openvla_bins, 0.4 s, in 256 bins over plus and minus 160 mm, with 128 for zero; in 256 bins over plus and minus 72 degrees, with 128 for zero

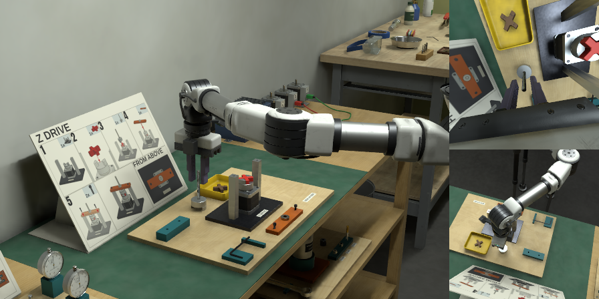R -68 72 1690, 0 93 36, 86 18 -47, 26. Base. Camera 761, 0 -94 -35

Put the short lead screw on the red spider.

128 137 131 128 128 128 60 128 128 128
